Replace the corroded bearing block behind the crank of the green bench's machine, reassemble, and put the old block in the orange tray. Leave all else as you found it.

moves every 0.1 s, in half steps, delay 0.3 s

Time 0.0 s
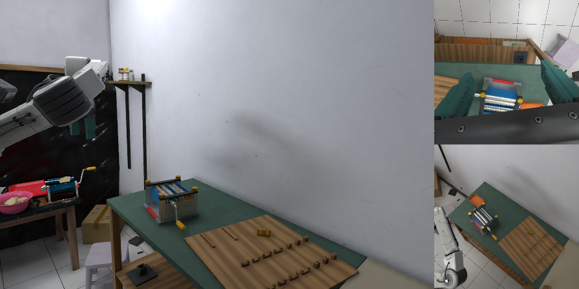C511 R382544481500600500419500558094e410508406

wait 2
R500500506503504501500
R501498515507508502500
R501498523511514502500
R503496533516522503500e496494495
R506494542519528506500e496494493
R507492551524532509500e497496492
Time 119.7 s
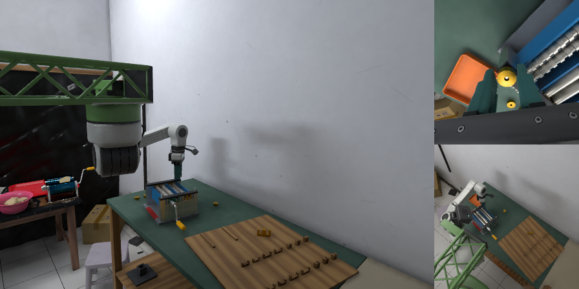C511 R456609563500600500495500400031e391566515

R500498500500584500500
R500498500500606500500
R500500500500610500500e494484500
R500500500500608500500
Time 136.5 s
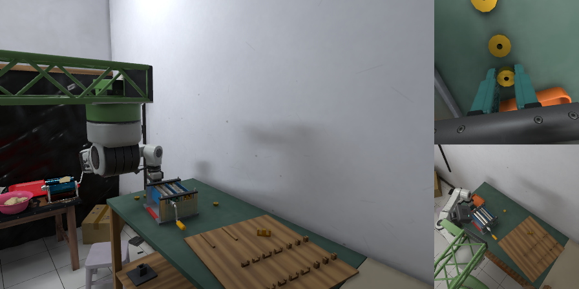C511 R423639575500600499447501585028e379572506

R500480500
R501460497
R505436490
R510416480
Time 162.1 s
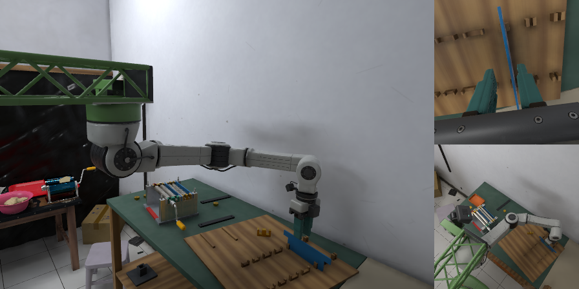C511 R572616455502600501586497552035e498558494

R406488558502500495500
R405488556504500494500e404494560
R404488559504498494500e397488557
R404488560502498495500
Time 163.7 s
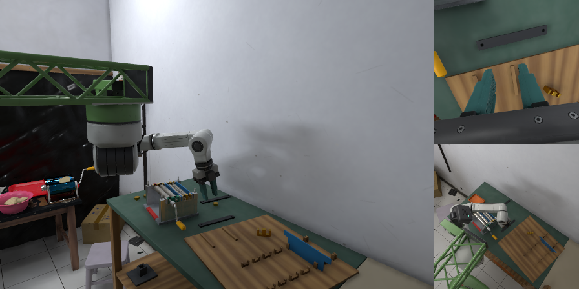C511 R492606504520597512583477551035e402559520

R403492550502500495500
R399494543502498495500e395502422
R398494535505498496500
R395496519505500496500
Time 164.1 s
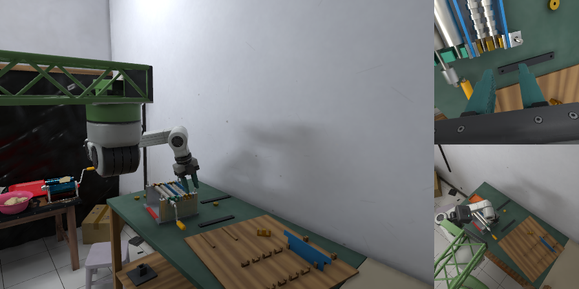C511 R472604516524596514581472551035e376562507

R400496505506500492500
R427498496513500476500
R458498495521500463500
R482498498525500462500
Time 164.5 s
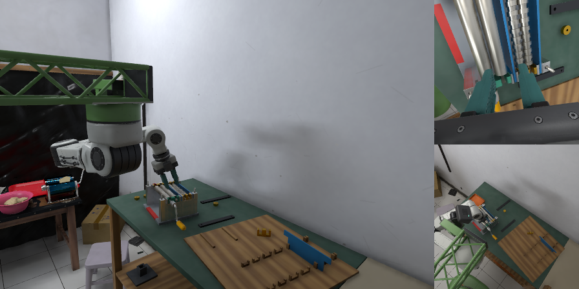C511 R450603521529594518580466550035e356564487

R496496499524500464500
R500498500521500468500
R500498500519500468500e509570404
R500500500519500468500e514560404
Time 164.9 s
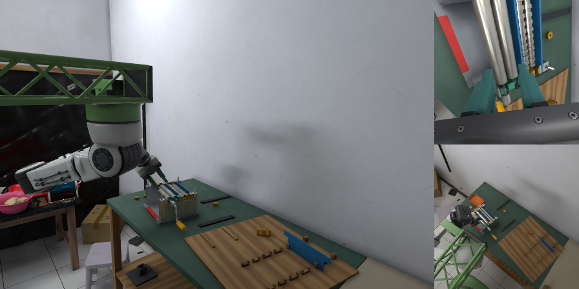C511 R444602520552579532567439542035e348583459

R498502501521500468500
R496506499521500468500
R495512498519500468500
R492528496519500468500
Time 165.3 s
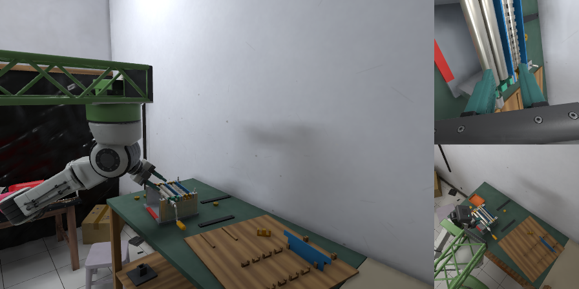C511 R444602520568559543550419531035e352598438

R490542495517500471500
R489546493514500478500
R492544494510500486500
R495528498506500494500
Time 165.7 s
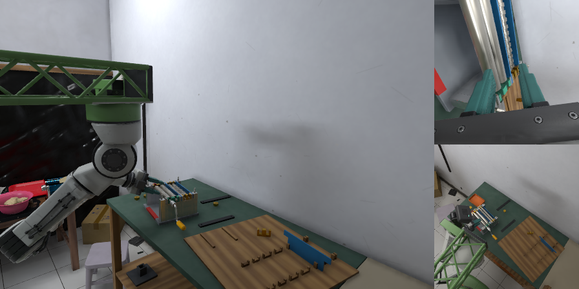C511 R442608519579535549529406519035e367614418

hold
R499500498500500500500
hold
hold
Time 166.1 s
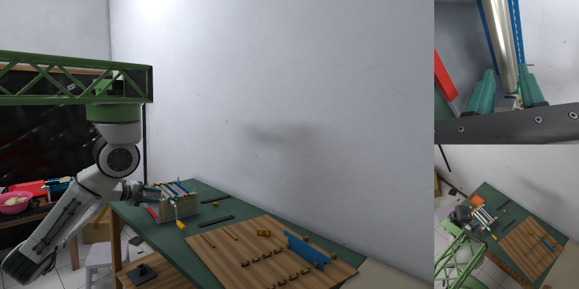C511 R441614519581527551523404514035e374619411

R511504507498500501500
R522508514e493502523
R526510514e489498525
R524508513e487496524
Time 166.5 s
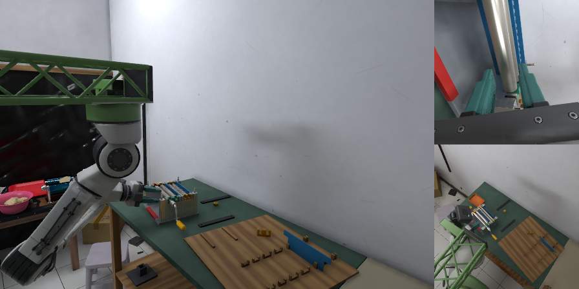C511 R442614519581527551523404515035e374619411

R521506512e487494524
R518506511e486492522
R511504507e492494513
Re498498505
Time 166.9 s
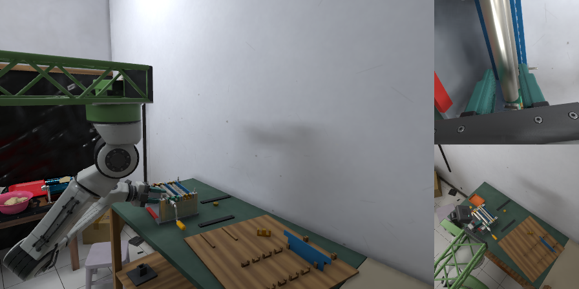C511 R447616522581528551523404515035e372618417

hold
R500498500500502500465
hold
hold
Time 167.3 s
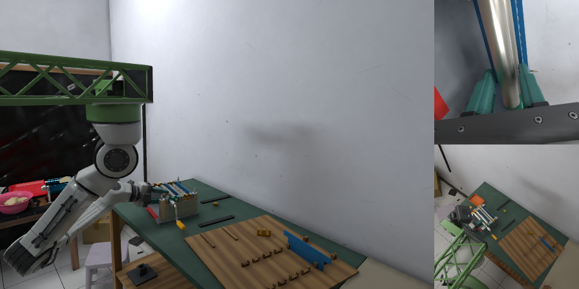C511 R449617523581528551523404515035e371618418

hold
hold
hold
hold
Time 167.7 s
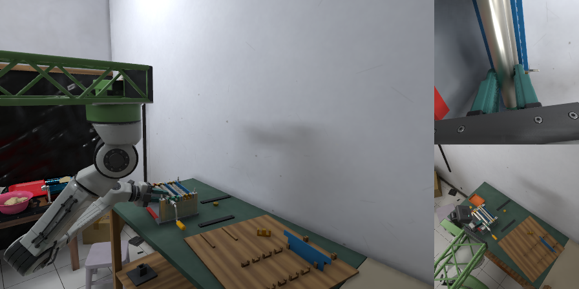C511 R449617523582528550523404515025e370617419

Re519512493
Re535524490
Re540528493
R500492500
R500478500e486492507
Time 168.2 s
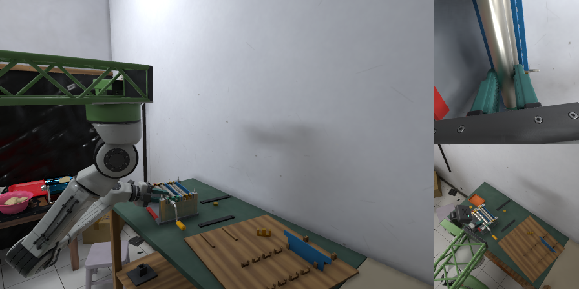C511 R449617523582528550523404515024e374620418

R499460498e465478516
R499448498
R500432500
R500412500500498500500
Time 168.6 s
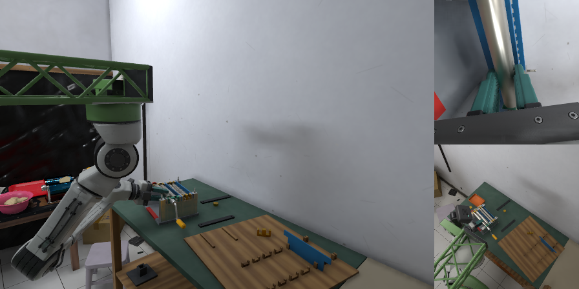C511 R449613523582528550524404515024e373619419

R502416499496500508500
R501448497489500518500
R502478499484500527500e440432578
R502492499481500530500e451432585
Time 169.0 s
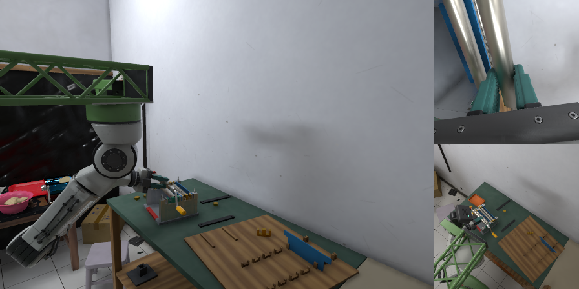C511 R449597523581531550526405517024e364613428

R502498499481500532500e459426588
R499498498481500532500
R499498498481500532500
R499500498479500532500
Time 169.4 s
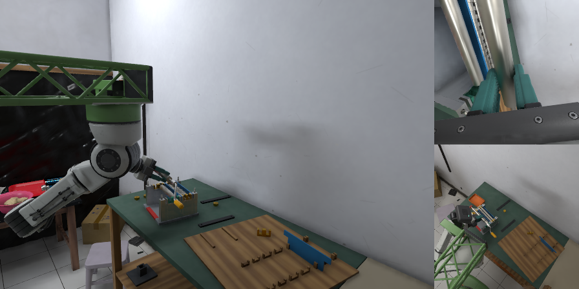C511 R449594523571554544546416529024e353598446

R499500498479500532500
R499500496481500532500
R501500496481500532500
R501500496479500532500
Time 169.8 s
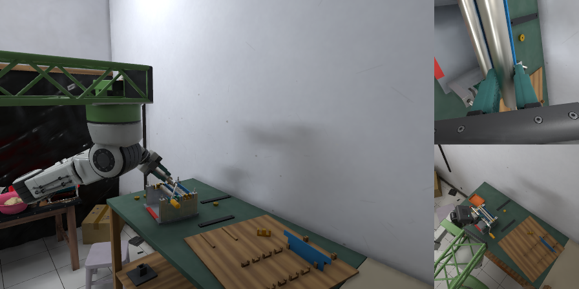C511 R449595522555576534564435541024e349579465

R502498495479498532500
R507498491481498532500
R518502483481498532500
R533508474483498529500
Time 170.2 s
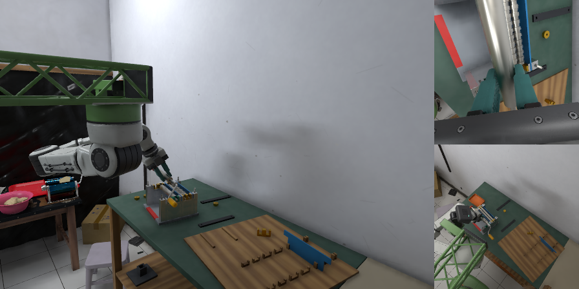C511 R449595522535591522577459549024e353562483

R555514462483496525500e590490590
R574518451488494519500e609538589
R585518441490494514500e619544582
R585518433491494511500e615518570
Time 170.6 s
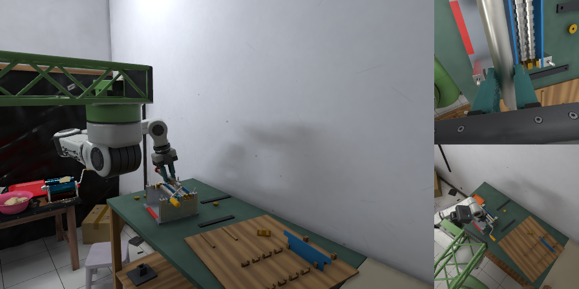C511 R456597516514598510582483555024e367554501

R580516426491494511500e618500561
R574516421491494511500e617502551
R568516415491494510500e619498539
R562516409491494510500e619488531
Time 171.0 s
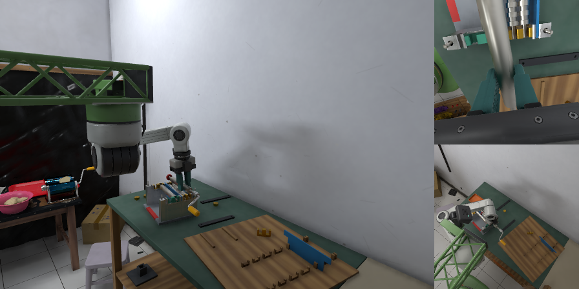C511 R474602503504600504580495560024e392559517

R556514405491494510500e618488523
R552514404491494510500e617484515
R549522403489494510500e616486506
R548530405491494510500e615506496
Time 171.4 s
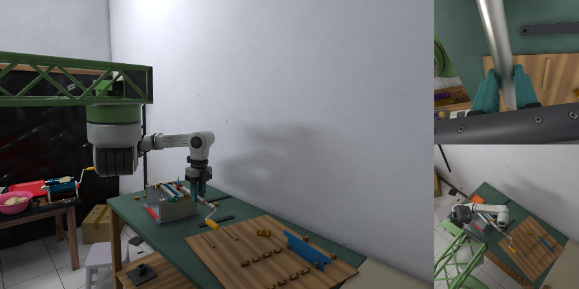C511 R488605484497600497577504564024e418557524

R545540408491494510500e607532486
R541554416491496510500e596550478
R536562426491496510500e580552475
R531564436492496507500e561550475
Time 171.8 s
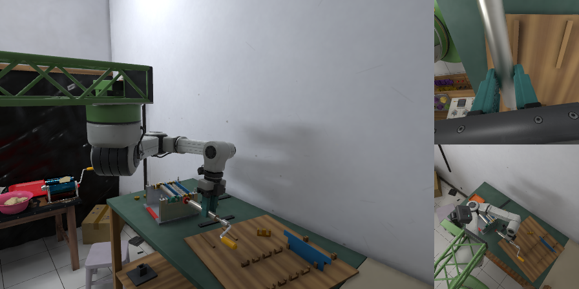C511 R498612463489599491573514567024e443559524

R524558452493496504500e543542477
R514550472
R503536490
R499516498500500500500
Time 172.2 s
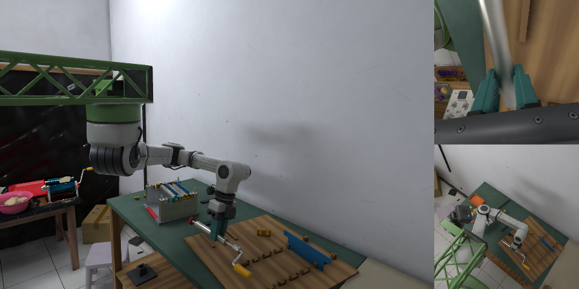C511 R505626450484597484570522568024e457570518

R500500500
hold
hold
R498508501
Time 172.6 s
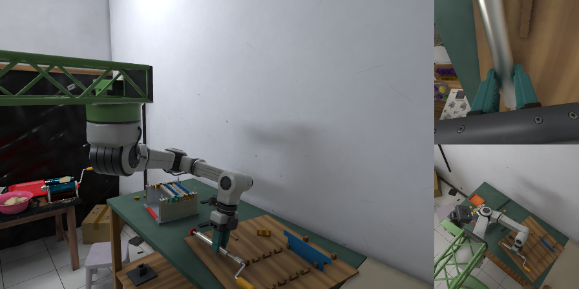C511 R505632448484597484570523568024e458573517

R498520501
R498524501
R500518500
R500510500
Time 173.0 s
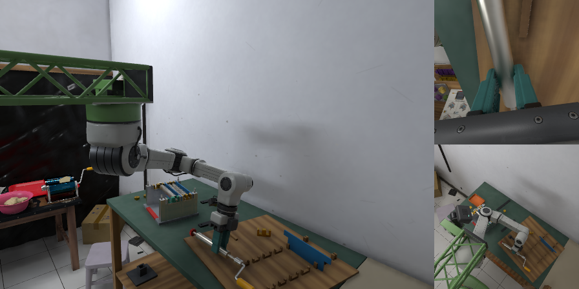C511 R505634449484597484570523568024e457574517

hold
hold
R500500500501498502511
hold
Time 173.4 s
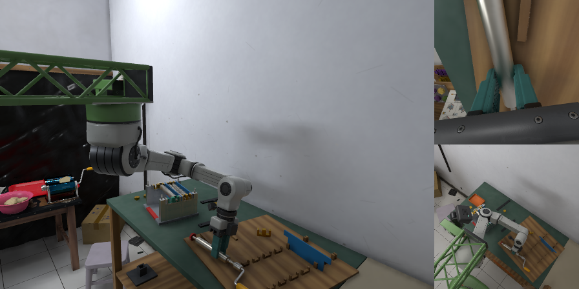C511 R505637448484597484570523568024e457576516

R500500500500500500500
hold
hold
hold
R501500504
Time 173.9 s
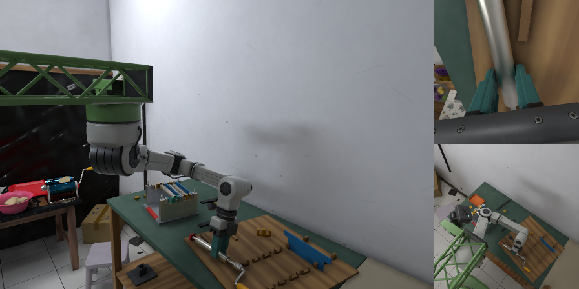C511 R505636448484597483570523568035e457576516

R501480504
R498456505
R485440524504502499500
R470436548505504496500e454450526
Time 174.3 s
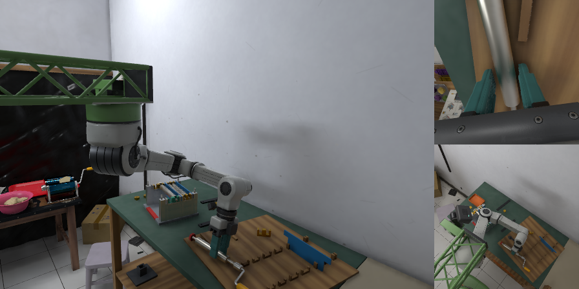C511 R505635449484597483569523568035e457575517

R457446572506506494500e422448531
R447460586506506494500e396454530
R443466594506506494500
R443468594506506492500
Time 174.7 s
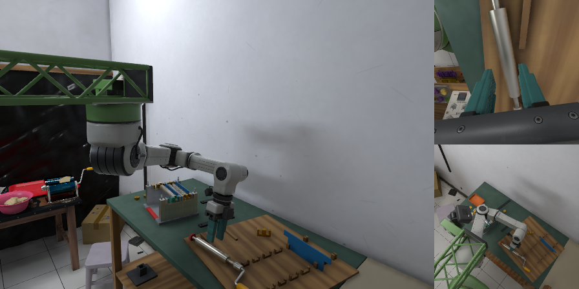C511 R500623458486598487572519567035e447566522

R445468591507506491500
R445468591508506493500e383484492
R440470590506506494500e383504479
R436472590506506494500e384512470
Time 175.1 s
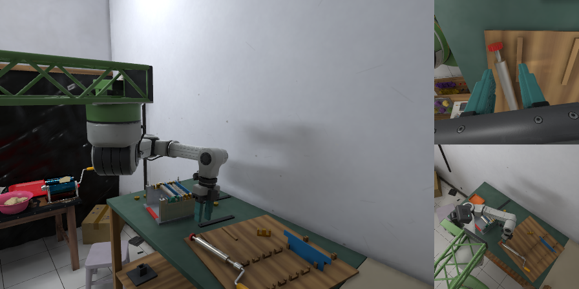C511 R488616478492599492575511565035e421558524

R432476585508506493500e384504464
R429480582507506491500e387502454
R425482583509508489500e389512443
R425484583512508485500e389496435
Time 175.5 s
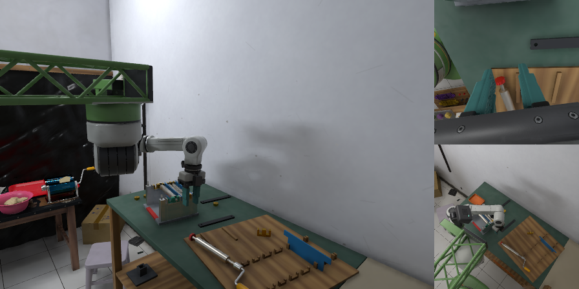C511 R474610497497600497579504561035e396559518

R429484582519506475500e382496416
R431482581526506464500
R438484577532506453500
R445486568536506445500
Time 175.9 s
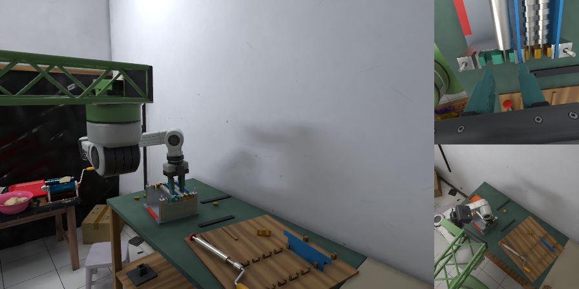C511 R458606515510599506581489557035e371560504

R460488550538504445500
R476490534535502448500
R488494519529500456500e499602382
R493502509523500462500
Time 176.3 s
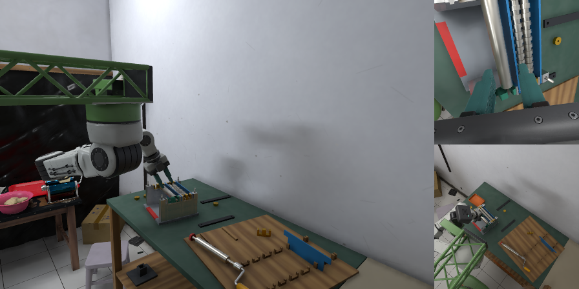C511 R446603529546584528571446546035e352579472

R494520500521500468500
R491538499519500470500
R490546497515500476500
R492544496511500483500
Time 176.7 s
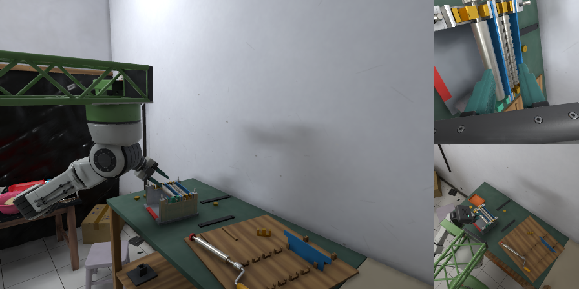C511 R444604531567561542551421533035e355600449

R497528497506500492500
hold
R499502498
hold
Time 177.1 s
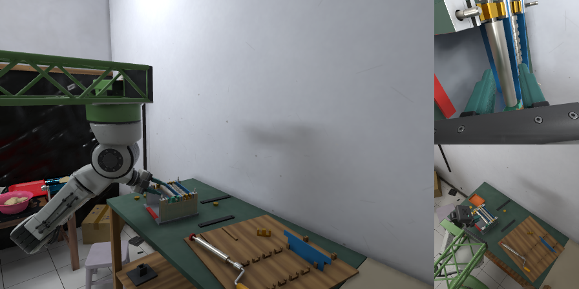C511 R443612531575547547540412526035e364613434

R502500499
R512506504502502499500
R520514510
R524516513
R519512512
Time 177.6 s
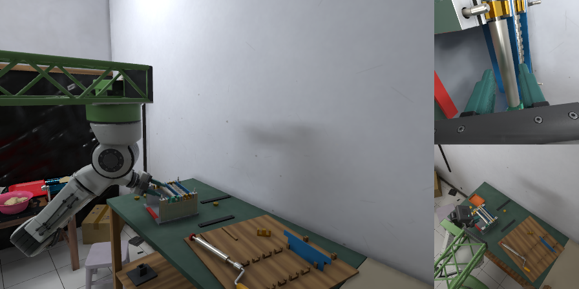C511 R443613531575547547540412526035e365614434

R518510511
R517510511
R511506507
hold
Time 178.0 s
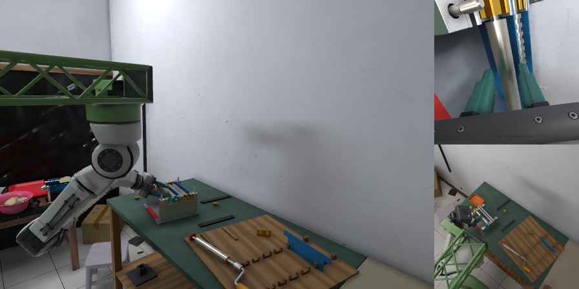C511 R448616533575547546540412525035e367615437

hold
R500500500500500500465
hold
hold
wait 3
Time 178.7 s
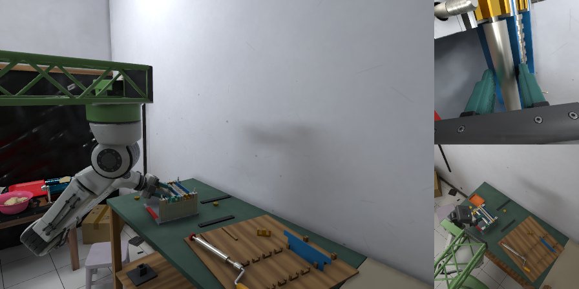C511 R450617534575547546540412525035e367616439

hold
hold
R500496500
R500482500
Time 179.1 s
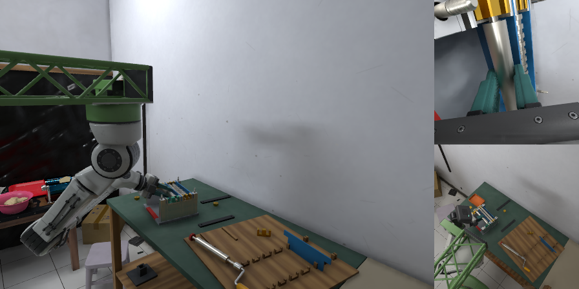C511 R450617534575547546540412525024e367616439

R499466498
R499450498
R500440500500500500500
R501434497494500508500
R505436496489500517500
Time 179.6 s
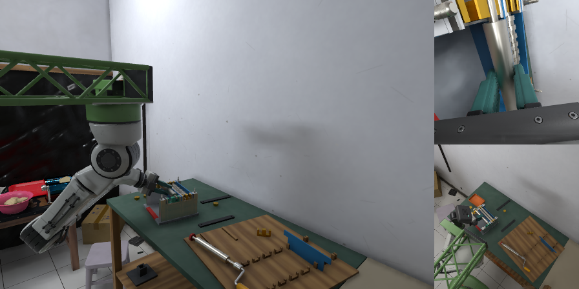C511 R449611534575547546540412525024e365614441

R507458496485500524500
R508484493483500529500
R509496490479500532500
R513498487480500534500e490406594
